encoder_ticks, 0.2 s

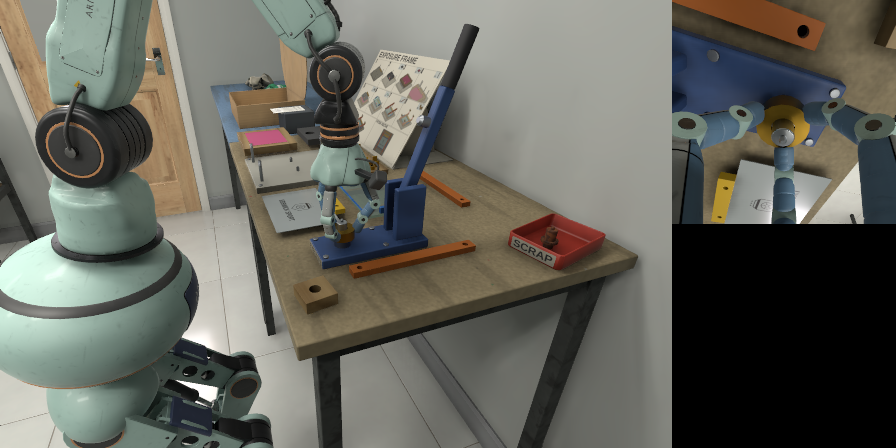R joints 21 6 129 7 36 167, 312 -125 52, 0 1 -100, -97 23 0, 35, tips 0 -26 145, 21 13 145, -22 13 146. Torso joints 218. Base. Camera 117 -672 374, 28 83 -48, 94 -33 -3
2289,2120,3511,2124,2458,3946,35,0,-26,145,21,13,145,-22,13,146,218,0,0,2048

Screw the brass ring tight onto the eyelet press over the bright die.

2289,2126,3507,2122,2461,3930,20,0,-16,141,8,4,139,-9,4,140,218,0,0,2048
